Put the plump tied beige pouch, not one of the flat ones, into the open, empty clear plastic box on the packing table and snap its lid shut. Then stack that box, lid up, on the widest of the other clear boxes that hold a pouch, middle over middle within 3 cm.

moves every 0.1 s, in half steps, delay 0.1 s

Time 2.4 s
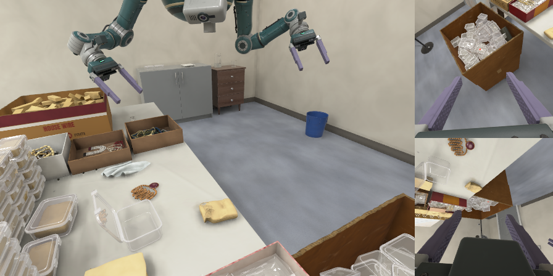C526 R438543420567567467554487583080e414496492 L597530453513568428403523503080e545511523

hold
R500500500482482510500
R500500500455454522500
R500500500437436532500
R500500500433432535500
R500500500433430533500
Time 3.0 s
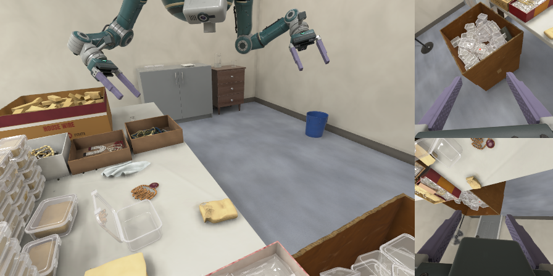C526 R438543420566567467522525594080e414495493 L597530453513568428403523503080e545511523

R500500500433430533500
R500500500431430535500
R500500500431430535500
R500500500433432533500
R500500500433432533500
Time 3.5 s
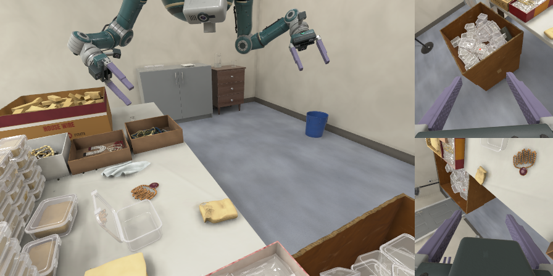C526 R438543420567567467454572553080e413495493 L597530453513568428403523503080e545511523

R500500500433430535500
R500500500431430535500
R500500500431430535500
R500500500433432535500
R504508482447442531500
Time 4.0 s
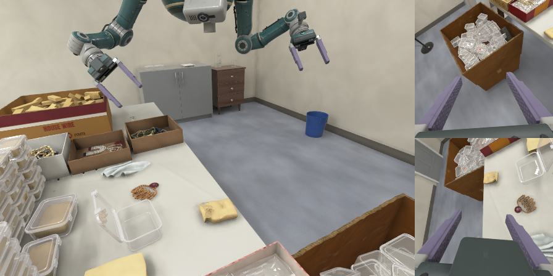C526 R438543420567567467426557466080e413495493 L597530453513568428403523503080e545511523

R512520457466458526500
R521524436481470522500
R528522429485474520500
R535518426485474520500
R543512425485474520500
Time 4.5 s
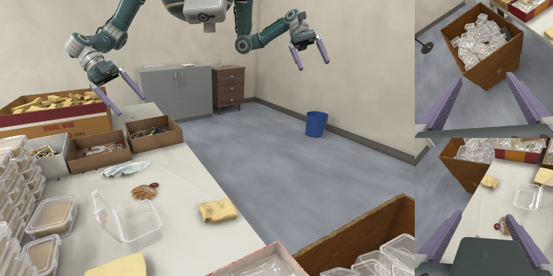C526 R444548406563572472436528428080e412498480 L597530453513568428403523503080e545511523

R551506422487472520500
R559498425487472520500
R566490428487472518500
R576484432487472518500e540500413
R580476436488470516500e550498416
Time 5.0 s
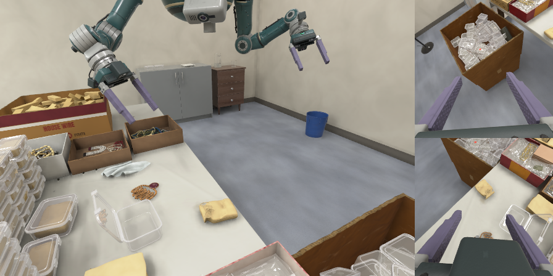C526 R459548386556580479455508411080e415499456 L597530453513568428403523503080e545511523

R585470443488470516500
R585466453490470517500
R584462461490470515500
R583458469490468513500
R580456477490468513500
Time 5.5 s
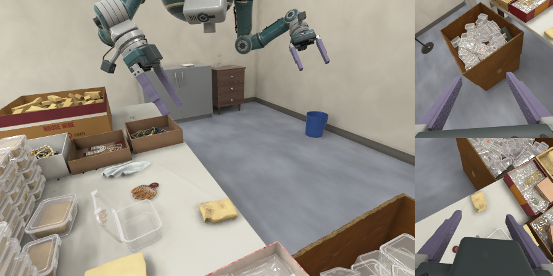C526 R482540373548586486482494402080e430495435 L597530453513568428403523503080e545511523

R577456484490468515500
R574456490492468513500
R553466495495476509500
R525484497497488504500
R504498501
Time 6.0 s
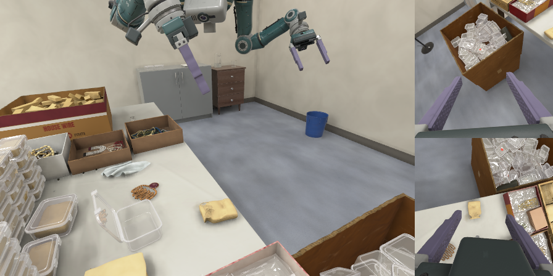C526 R500529370542591491510486401080e446487422 L597530453513568428403523503080e545511523

hold
hold
R500502500 L500502500
R500508500e502508500 L500508500e500508500
R500518500e502518500 L500518500e500518500
R500526500e500528500 L500526500e500528500
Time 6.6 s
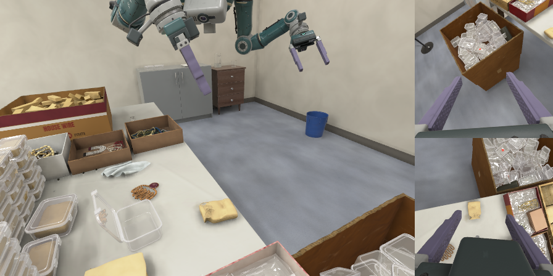C526 R500531370542590491510486401080e446487422 L597531453513568428403523503080e545511523

R500532500e500534500 L500532500e500534500
R500540500e500540500 L500540500e500540500
R500548500e500544500 L500548500e498542502
R500556500e502546502 L500554500e494542501
R500550500e502544502 L500548500e496542499
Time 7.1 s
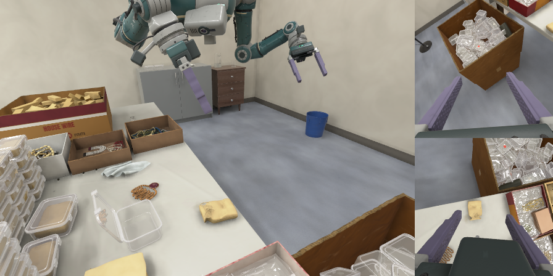C526 R500542370542590491510486401080e447497422 L597542453513568428403523503080e545521523

R500542500e500542500 L500542500e500542500
R500538500e498540500 L500540500e500542500
R498540500e500540500 L500542500e500542500
R498542500e500542500 L500542500e500540500
R500542500e500542500 L500540500e500540500
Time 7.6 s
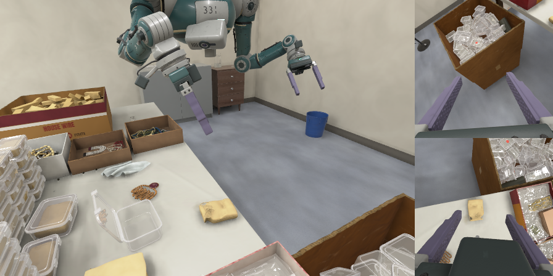C526 R499555370542590491510486401080e447510423 L597555453513568428403523503080e544534523

R502538500e500540500 L500538502e500540500
R500536500e500540498 L500538500e500540500
R500542500e500542500 L500542500e500542500
R500542500e500542500 L500542500e502542500
R500542500e500542500 L500542500e500542500
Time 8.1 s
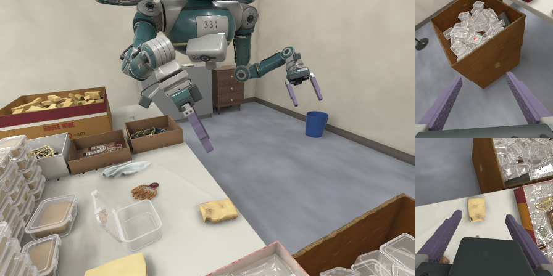C526 R500565370542590491510486401080e447519423 L597565453513568428403523503080e544543523

R500540500e500542500 L500540500e500542500
R500544500e500542500 L500542500e500542500
R500540500e500540500 L500540500e500540500
R500542500e500540500 L500542500e500540500
R500540500e500540500 L500540500e500542500
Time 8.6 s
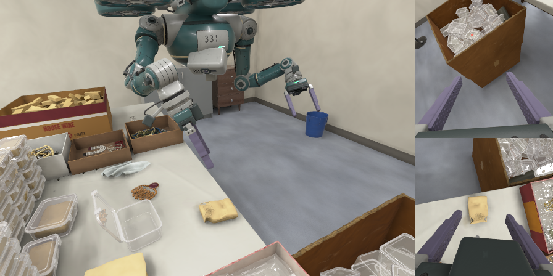C526 R500576370542590491510486401080e447530423 L597576453513568428403523503080e544554523

R500540500e500542500 L500540500e500542500
R500538500e500540500 L500540500e500542500
R500542500e500542500 L500542500e500542500
R500542500e500542500 L500542500e500542500
R500542500e500542500 L500542500e500542500
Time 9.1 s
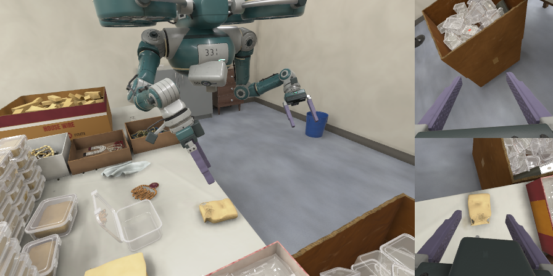C526 R500587370542590491510486401080e447542423 L597588453513568428403523503080e544565523

R500542500e500542500 L500542500e500542500
R500540500e500540500 L500540500e500542500
R500540500e500540500 L500540500e502540500
R500536500e500540500 L500536500e502540500
R500530500e498538498 L500530500e504540501
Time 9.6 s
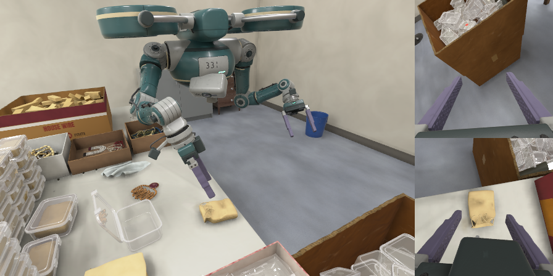C526 R500598370542590491510486401080e447553423 L597599453513568428403523503080e544577523

R500520500e498528498 L500520500e504530499
R500512500e500514498 L500510500e502516500
L500504500
hold
hold
hold
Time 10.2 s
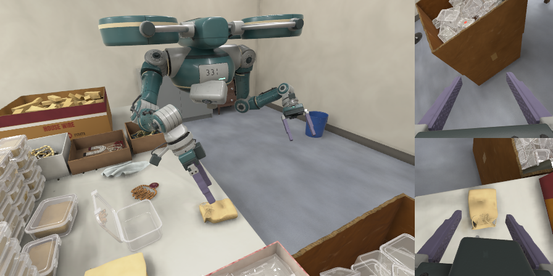C526 R500602370542590491510486401080e447559422 L597602453513568428403523503080e545583523

R510528499500502500500
R521554497
R525558497500502500500
R523548497
R517538496
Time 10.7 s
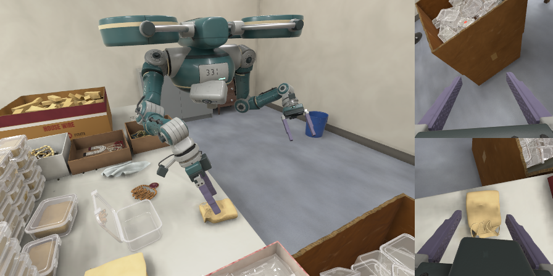C526 R504611370542590491508486401080e450560423 L597602453513568428403523503080e545583523

R512528498
R506514499
R502504498
hold
R500500500500500502460
R500500500500500502460
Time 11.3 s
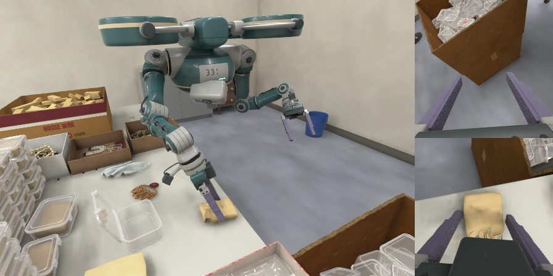C526 R506616369542590491508486401080e454560423 L597602453513568428403523503080e545583523

R500500500500500500460
R500500500500500500460
hold
hold
hold
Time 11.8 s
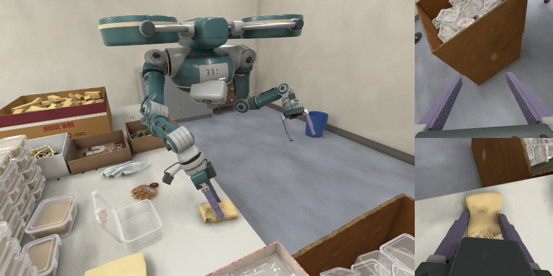C526 R506616369541591491509486401049e454560423 L597602453513568428403523503080e545583523

hold
R500500500500500500497
hold
hold
hold
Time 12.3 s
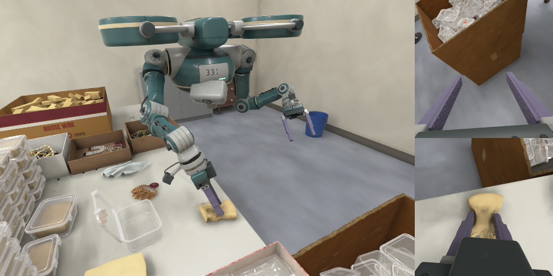C526 R506616369541591491509486401034e454560423 L597602453513568428403523503080e545583523

R484462496500512500500
R469428492500524500500
R455434488500532500500
R450460485500534498500
R446480484500536498500
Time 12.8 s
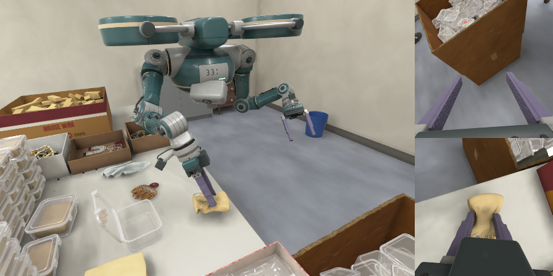C526 R500605368539591484494486401033e448561424 L597602453513568428403523503080e545583523

R442490484500536500500
R442494484500536500500
R442494482500538500500
R442494482500538500500
R442494484500536500500
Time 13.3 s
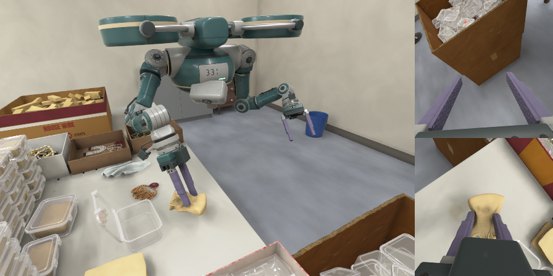C526 R485602363532590472461486409033e439563427 L597602453513568428403523503080e545583523

R440494484500536500500
R440494484500538500500
R439494486500538500500
R439492486500536502500
R440494484500536502500
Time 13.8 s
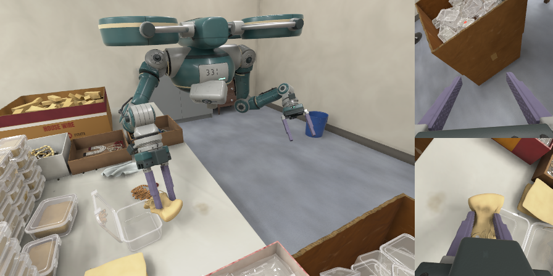C526 R469600359521590463432486428033e433563429 L597602453513568428403523503080e545583523

R440494484500538500500
R439494486500538500500
R443494486500534500500
R467496491500520500500
hold
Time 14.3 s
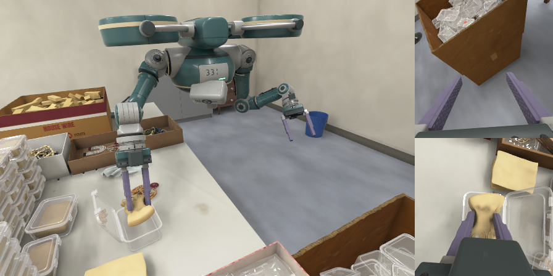C526 R453599355508590458412486454033e430562429 L597602453513568428403523503080e545583523

R498500500500502502500
hold
hold
R504530503
R506558503
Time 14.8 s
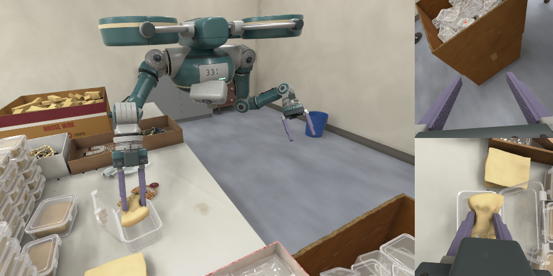C526 R451599354505590458411486458033e430562429 L597602453513568428403523503080e545583523

R504566503
R500560502
R498546500
R500534500500500500522
R500516500
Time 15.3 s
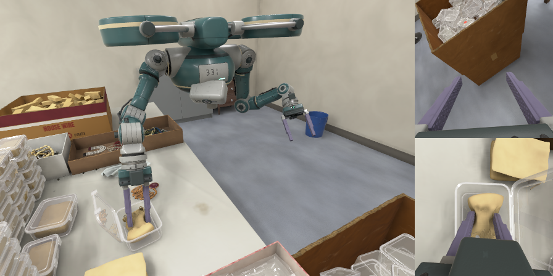C526 R452614355505591458410486458033e431566432 L597602453513568428403523503080e545583523

R500504500
hold
hold
hold
hold
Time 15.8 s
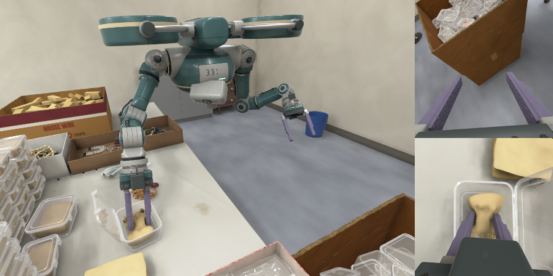C526 R452616354505591458410486458036e432566433 L597602453513568428403523503080e545583523

hold
hold
hold
hold
hold
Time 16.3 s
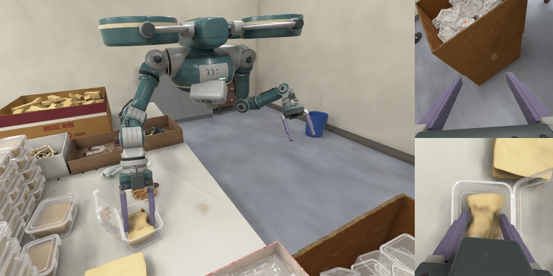C526 R452616355505591458410486458055e432566433 L597602453513568428403523503080e545583523

R500482500500496500500
R502464502500492500500
R507466505500486500500
R516482512500482500500
R529494520
